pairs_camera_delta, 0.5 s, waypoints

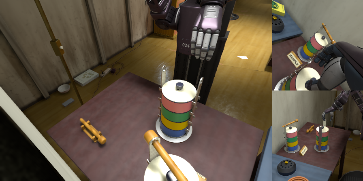R 201 -109 443, 7 78 62, -38 60 -71, 41, tips 12 12 104, 18 66 105, 3 66 105, -10 66 102, -23 69 92. Base. Camera 564, -7 -74 -67

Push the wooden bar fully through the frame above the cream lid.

position x=+0 y=+1 z=-1 rotation rx=+0.3 ry=+0.2 rz=+0.0 grip=-1 thumb thumb_x=+0 thumb_y=+0 thumb_z=+0 index index_x=-1 index_y=+1 index_z=+0 middle middle_x=+0 middle_y=+0 middle_z=+0 ring ring_x=+0 ring_y=-1 ring_z=+0 little little_x=+0 little_y=+0 little_z=+0 | base forward=+110 left=+42 turn_left=+4.7
